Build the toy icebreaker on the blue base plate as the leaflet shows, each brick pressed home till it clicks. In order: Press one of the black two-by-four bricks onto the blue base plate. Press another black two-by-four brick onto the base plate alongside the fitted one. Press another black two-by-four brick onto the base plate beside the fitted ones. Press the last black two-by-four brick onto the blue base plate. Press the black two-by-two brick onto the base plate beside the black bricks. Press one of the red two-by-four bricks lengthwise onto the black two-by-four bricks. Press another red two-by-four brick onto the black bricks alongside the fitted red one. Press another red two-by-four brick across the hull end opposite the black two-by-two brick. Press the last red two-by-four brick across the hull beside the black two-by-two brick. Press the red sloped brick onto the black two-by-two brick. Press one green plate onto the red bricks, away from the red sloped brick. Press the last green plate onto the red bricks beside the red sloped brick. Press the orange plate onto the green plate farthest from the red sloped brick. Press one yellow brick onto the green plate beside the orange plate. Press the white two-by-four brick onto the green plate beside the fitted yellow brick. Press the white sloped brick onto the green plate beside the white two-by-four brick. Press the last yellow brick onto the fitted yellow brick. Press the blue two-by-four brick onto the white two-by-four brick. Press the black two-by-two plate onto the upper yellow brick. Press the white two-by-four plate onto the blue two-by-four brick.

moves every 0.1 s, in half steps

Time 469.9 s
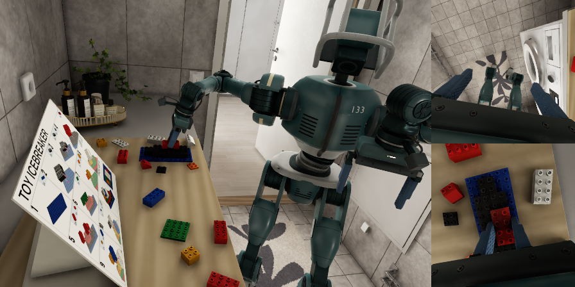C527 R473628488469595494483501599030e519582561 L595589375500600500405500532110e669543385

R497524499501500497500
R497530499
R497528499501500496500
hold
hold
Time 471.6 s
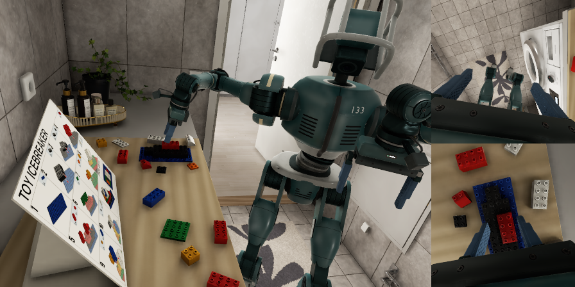C527 R468620486474597496483500599056e514581558 L595589375500600500405500532110e669543385

R410476456504498480500e404486435
R400490453504498480500e408482427
R401504455504500482500e417482422
R405512456503500482500e426490417
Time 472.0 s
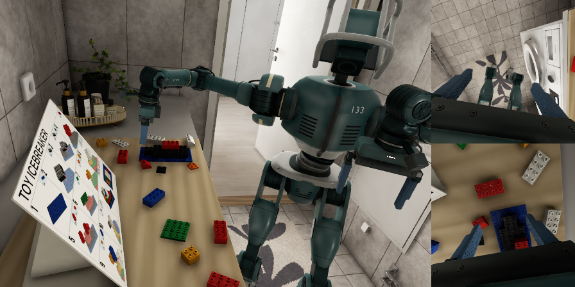C527 R448618476489599498482500598082e495577543 L595589375500600500405500532110e669543385

R415520461503498484500
R428526469502498487500
R453534480501500491500
R473536490503500495500
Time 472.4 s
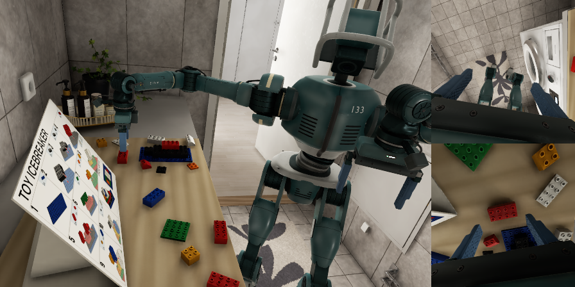C527 R436624470499600499481500598082e485576529 L595589375500600500405500532110e669543385

R489526497501500497500
hold
hold
hold
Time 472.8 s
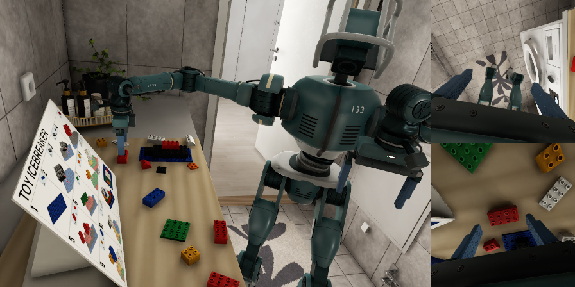C527 R435626470500600500481500598082e484575527 L595589375500600500405500532110e669543385

R498522501
R498544501
R500548500
R500538500
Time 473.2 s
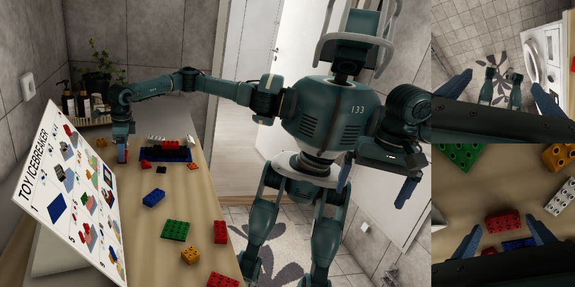C527 R435634470500600500481500598082e484575527 L595589375500600500405501532110e669543385

R500520500
hold
hold
R500500500500500500472
hold
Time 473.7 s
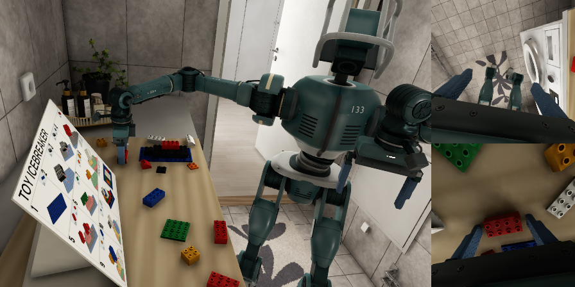C527 R435636470500600500481500598078e484575527 L595589375500600500405500532110e669543385

hold
hold
hold
hold
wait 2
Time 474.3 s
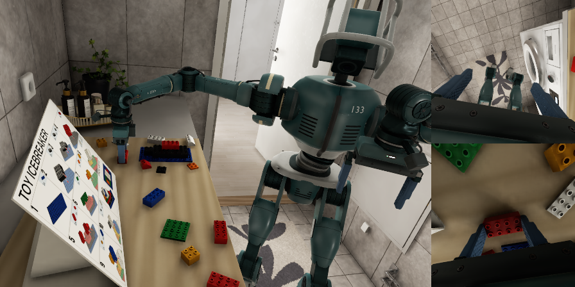C527 R435636470500600500481500598062e484575527 L595589375500600500405500532110e669543385

R504482501500488500500
R511464503500474500500
R527454506500456500500
R545456508500444500500e517506526
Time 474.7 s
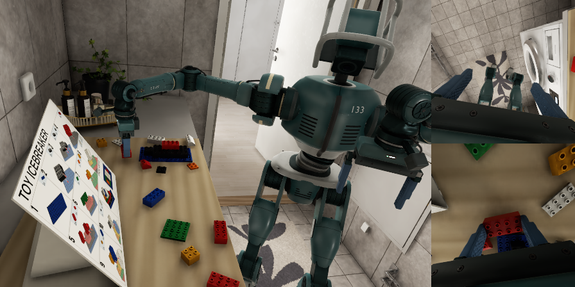C527 R439629470500600500459500591062e485575529 L595589375500600500405501532110e669543385

R559462512499436498500e522512535
R566468514501432497500
R568476515501432497500
R573480516500432500500
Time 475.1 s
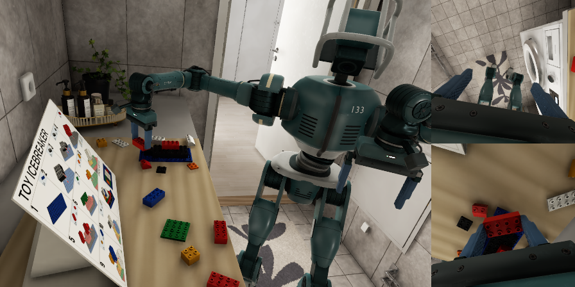C527 R452622473500600500422500562062e490576537 L595589375500600500405501532110e669543385

R573486516499432498500
R575490515499432498500e530508534
R573496516501432497500e530510532
R570502514499434498500e532508533
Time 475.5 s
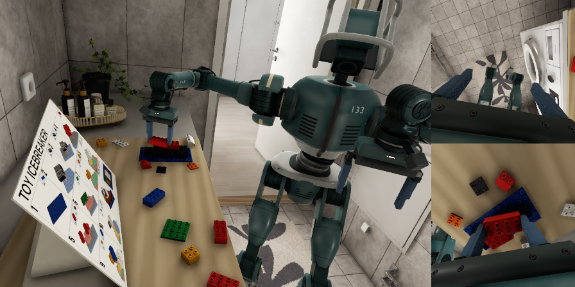C527 R468621477500600500401500517062e496578545 L595589375500600500405501532110e669543385

R561514511499440498500e528502527
R546526510499448498500e524504521
R525530506502464499500e512504511
R509526501500482500500
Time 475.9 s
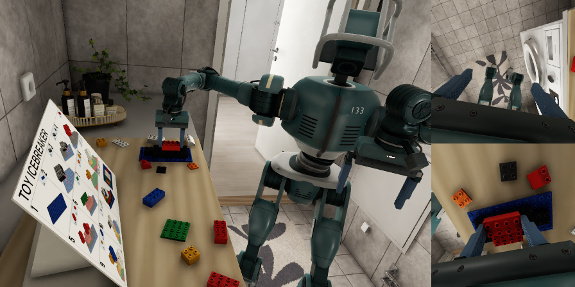C527 R475625479500600500401500486062e501578549 L595589375500600500405500532110e669544385

R502514499500494500500
R500504500
hold
hold
R498504507
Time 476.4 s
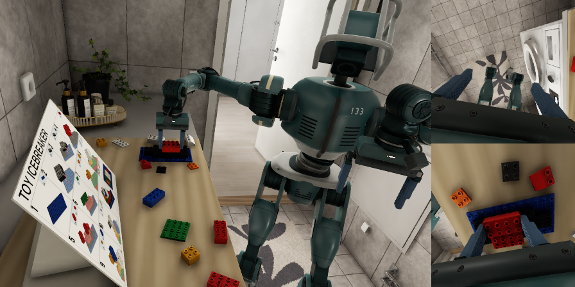C527 R476627479500600500401500483062e501578550 L595589375500600500405500532110e669544385

R496506514
R497506511
R499506504
R500506500
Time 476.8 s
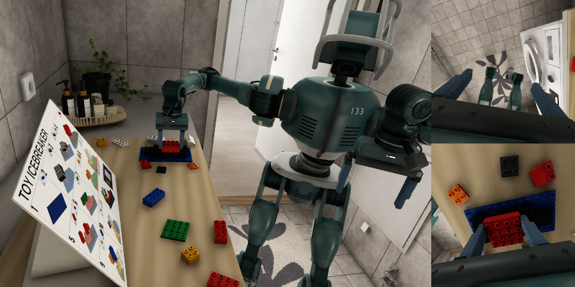C527 R475628481500600500401500483062e503578551 L595589375500600500405500532110e669544385

R500506500
R500512500
R500518500
R500524500
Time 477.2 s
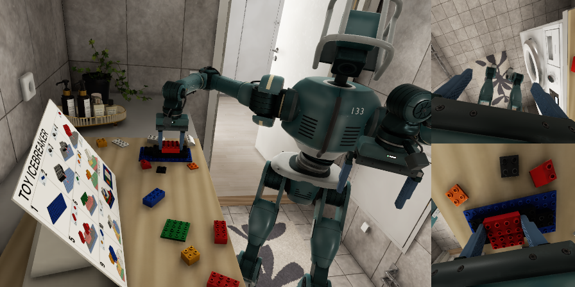C527 R475629481499600500401499483062e503578551 L595589375500600500405500532110e669544385

R500530500
hold
R500526500
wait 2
R500514500
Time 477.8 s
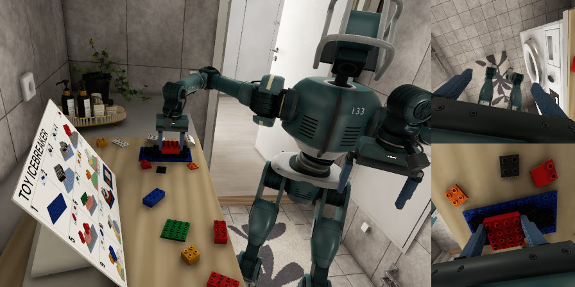C527 R475629481499600500401499483062e503578551 L596589375500600500405500532110e669544385

R500504500
R500500500500498500500
R500500500500498500510
R500500500500500500509
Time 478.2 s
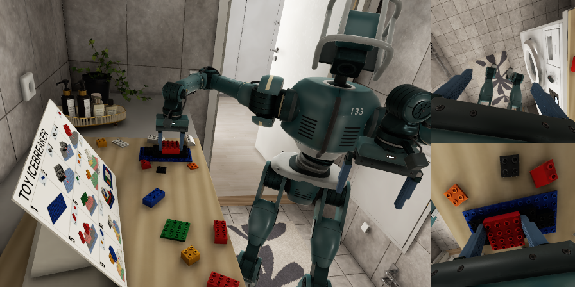C527 R475629481499600500402499483068e503578551 L595589375500600500405500532110e669544385

hold
hold
R500496500
R503476495e494504494
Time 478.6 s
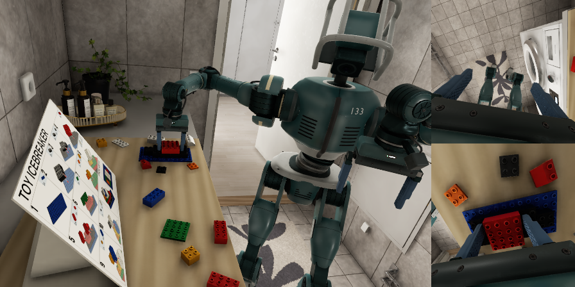C527 R475629481499600500401499483071e503578551 L595589375500600500405500532110e669544385

R506458485500502500511e485506486
R516454453500506500500
R526464420500508500500
R532476401500510500500
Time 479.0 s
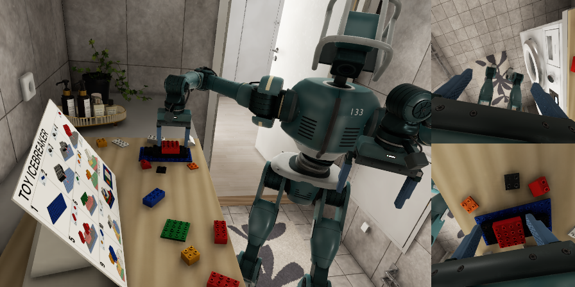C527 R478621472499600500401499487082e496578544 L595589375500600500405500532110e669544385

R535484397500512500500
R537488395499512498500
R535492396499512498500
R534494394500512500500
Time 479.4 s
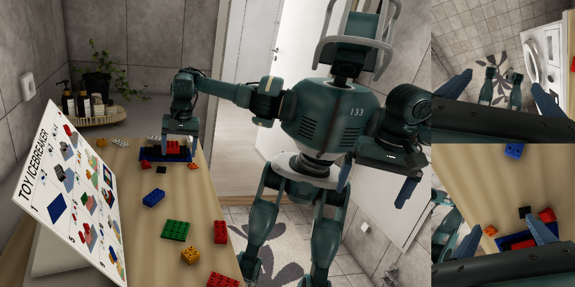C527 R485618453500600500400500494082e483576525 L595589375500600500405501532110e669544385

R536496393500512500500
R536496393498512501500e470494386
R534498394498512501500e479490387
R536498393498510501500e487488386 Le502496499
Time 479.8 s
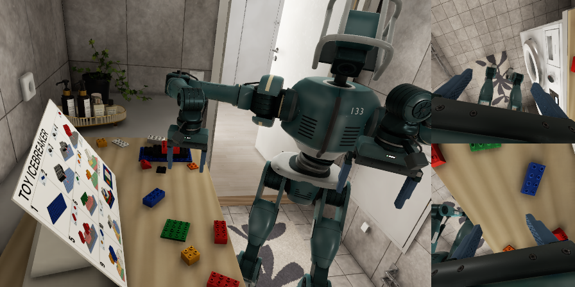C527 R494617428500600500400500504082e476574500 L595589375501600500405501532110e669544385

R536502393500510500500e497492383
R536500393500512500500
R536502393498512501500
R536502393498512501500
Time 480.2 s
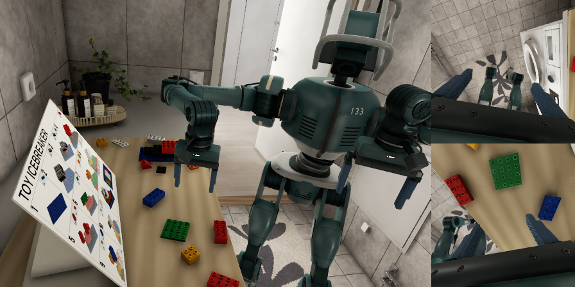C527 R501617409500600501401500511082e477573476 L595589375500600500405501532110e669544385

R536504393498512501500
R535506396500510500500
R533508396498510501500
R536508393497512499500
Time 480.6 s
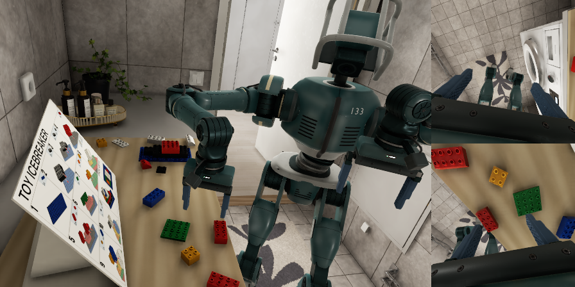C527 R510618384500600501402500520082e485573454 L595589375500600500405501532110e669544385

R537510395497512499500
R535514396500510500500
R532518401500510500500
R528520413498510501500
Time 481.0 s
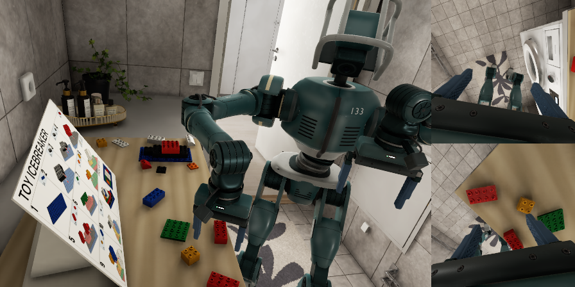C527 R518620363501600501404500528082e499573435 L595589375500600500405501532110e669544385

R524522427498508501500
R514526447498506501500
R508528466498504501500
R501520485
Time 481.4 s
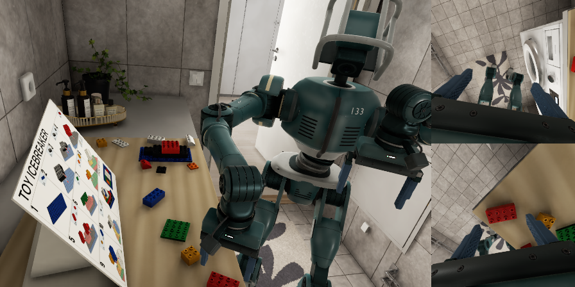C527 R522625351501600500405500533082e511575426 L595589375500600500405501532110e669544385

R501508496
hold
hold
R500522500
